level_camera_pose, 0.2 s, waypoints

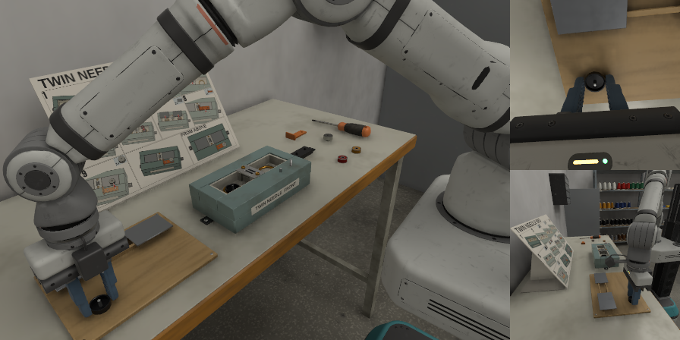R -245 403 350, 0 100 0, 69 0 72, 30. Base. Camera 1229, -2 49 87, 100 4 0
R439601338500600500569500572030 B500500500

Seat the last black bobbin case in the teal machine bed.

R439601338500600500569500572000
